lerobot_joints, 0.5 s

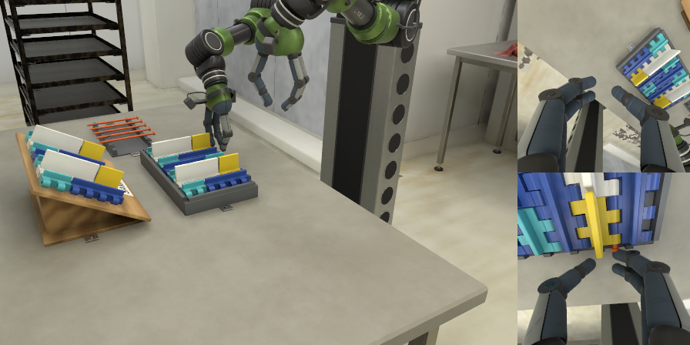R joints -19 -2 87 37 -67 111, 431 -33 48, -1 0 -100, -18 -98 1, 23, tips 0 -20 145, 12 21 147, -12 19 146. L joints 13 2 113 39 -99 118, 482 240 232, 0 0 -100, 48 -88 0, 22, tips 0 20 145, 12 -19 147, -12 -19 147. Torso joints 826. Base. Camera 1066 879 482, -58 -69 -42, -77 64 1
{"right_j1.pos": -19.4, "right_j2.pos": -2.3, "right_j3.pos": 86.9, "right_j4.pos": 37.1, "right_j5.pos": -67.3, "right_j6.pos": 110.5, "right_grip.pos": 18, "right_thumb_x.pos": 0.0, "right_thumb_y.pos": -20.2, "right_thumb_z.pos": 145.2, "right_index_x.pos": 11.5, "right_index_y.pos": 20.6, "right_index_z.pos": 147.1, "right_middle_x.pos": -11.5, "right_middle_y.pos": 18.9, "right_middle_z.pos": 146.5, "left_j1.pos": 12.5, "left_j2.pos": 2.0, "left_j3.pos": 113.1, "left_j4.pos": 38.8, "left_j5.pos": -99.5, "left_j6.pos": 118.4, "left_grip.pos": 17, "left_thumb_x.pos": 0.0, "left_thumb_y.pos": 20.0, "left_thumb_z.pos": 145.4, "left_index_x.pos": 11.5, "left_index_y.pos": -19.1, "left_index_z.pos": 147.1, "left_middle_x.pos": -11.5, "left_middle_y.pos": -19.0, "left_middle_z.pos": 146.7, "t1.pos": 825.6, "forward.pos": 0.0, "left.pos": 0.0, "turn_left.pos": 0.0}

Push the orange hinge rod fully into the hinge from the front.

{"right_j1.pos": -18.6, "right_j2.pos": -0.7, "right_j3.pos": 85.4, "right_j4.pos": 37.3, "right_j5.pos": -67.7, "right_j6.pos": 109.2, "right_grip.pos": 16, "right_thumb_x.pos": 0.0, "right_thumb_y.pos": -20.2, "right_thumb_z.pos": 145.2, "right_index_x.pos": 11.5, "right_index_y.pos": 14.8, "right_index_z.pos": 145.3, "right_middle_x.pos": -11.5, "right_middle_y.pos": 19.2, "right_middle_z.pos": 146.4, "left_j1.pos": 12.5, "left_j2.pos": 2.2, "left_j3.pos": 112.8, "left_j4.pos": 38.8, "left_j5.pos": -99.4, "left_j6.pos": 118.4, "left_grip.pos": 18, "left_thumb_x.pos": 0.0, "left_thumb_y.pos": 19.9, "left_thumb_z.pos": 145.1, "left_index_x.pos": 11.5, "left_index_y.pos": -19.2, "left_index_z.pos": 147.0, "left_middle_x.pos": -11.5, "left_middle_y.pos": -19.5, "left_middle_z.pos": 146.5, "t1.pos": 825.6, "forward.pos": -0.1, "left.pos": 0.0, "turn_left.pos": 0.0}
